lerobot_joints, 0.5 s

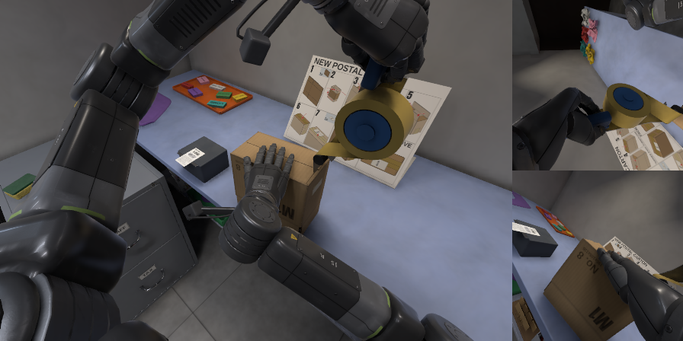R joints 55 -18 -77 93 -11 -87 62, 410 266 938, 44 19 -88, 81 35 48, 30, tips 56 104 74, 27 144 96, 4 154 102, -18 145 97, -41 125 83. L joints 106 44 -59 108 92 -76 -45, 484 115 1217, 74 4 -68, 8 99 14, 16, tips 11 -31 124, 18 -61 125, 3 -61 126, -13 -54 121, -27 -56 108. Torso joints 264. Base. Head 35 40. Camera 92 51 1359, 59 43 -68, 57 -82 -3
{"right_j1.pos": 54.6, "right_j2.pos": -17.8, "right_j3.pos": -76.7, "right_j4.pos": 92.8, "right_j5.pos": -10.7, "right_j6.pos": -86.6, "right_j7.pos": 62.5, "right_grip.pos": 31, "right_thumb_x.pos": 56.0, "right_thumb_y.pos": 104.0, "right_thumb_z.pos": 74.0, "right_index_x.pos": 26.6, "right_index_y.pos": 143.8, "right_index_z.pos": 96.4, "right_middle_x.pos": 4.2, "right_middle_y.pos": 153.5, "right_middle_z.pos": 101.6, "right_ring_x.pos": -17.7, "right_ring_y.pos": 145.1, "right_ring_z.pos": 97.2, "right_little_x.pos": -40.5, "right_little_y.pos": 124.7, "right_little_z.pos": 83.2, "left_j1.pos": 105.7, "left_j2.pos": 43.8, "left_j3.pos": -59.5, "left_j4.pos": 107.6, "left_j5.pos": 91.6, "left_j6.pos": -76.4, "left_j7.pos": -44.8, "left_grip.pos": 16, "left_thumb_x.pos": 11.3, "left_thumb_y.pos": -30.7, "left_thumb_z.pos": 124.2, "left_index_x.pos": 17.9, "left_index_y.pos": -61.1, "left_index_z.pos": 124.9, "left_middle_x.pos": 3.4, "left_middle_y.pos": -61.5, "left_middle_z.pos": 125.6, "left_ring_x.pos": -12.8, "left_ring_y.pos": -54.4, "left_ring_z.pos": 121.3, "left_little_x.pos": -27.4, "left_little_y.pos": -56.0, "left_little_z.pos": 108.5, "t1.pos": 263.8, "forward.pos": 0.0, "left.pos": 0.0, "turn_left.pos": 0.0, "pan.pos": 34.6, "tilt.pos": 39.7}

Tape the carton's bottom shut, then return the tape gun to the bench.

{"right_j1.pos": 54.2, "right_j2.pos": -18.0, "right_j3.pos": -75.7, "right_j4.pos": 91.4, "right_j5.pos": -8.4, "right_j6.pos": -87.3, "right_j7.pos": 61.8, "right_grip.pos": 16, "right_thumb_x.pos": 54.7, "right_thumb_y.pos": 104.3, "right_thumb_z.pos": 74.3, "right_index_x.pos": 25.3, "right_index_y.pos": 136.3, "right_index_z.pos": 104.3, "right_middle_x.pos": 4.0, "right_middle_y.pos": 145.4, "right_middle_z.pos": 110.1, "right_ring_x.pos": -18.7, "right_ring_y.pos": 139.8, "right_ring_z.pos": 102.8, "right_little_x.pos": -40.6, "right_little_y.pos": 125.2, "right_little_z.pos": 82.1, "left_j1.pos": 114.9, "left_j2.pos": 22.1, "left_j3.pos": -73.4, "left_j4.pos": 99.7, "left_j5.pos": 83.4, "left_j6.pos": -89.5, "left_j7.pos": -37.7, "left_grip.pos": 0, "left_thumb_x.pos": 18.3, "left_thumb_y.pos": -72.7, "left_thumb_z.pos": 103.2, "left_index_x.pos": 20.1, "left_index_y.pos": -35.9, "left_index_z.pos": 113.8, "left_middle_x.pos": 4.3, "left_middle_y.pos": -49.5, "left_middle_z.pos": 120.7, "left_ring_x.pos": -11.6, "left_ring_y.pos": -49.7, "left_ring_z.pos": 119.4, "left_little_x.pos": -26.6, "left_little_y.pos": -55.8, "left_little_z.pos": 108.4, "t1.pos": 263.1, "forward.pos": -0.1, "left.pos": -0.1, "turn_left.pos": 0.0, "pan.pos": 34.4, "tilt.pos": 39.7}
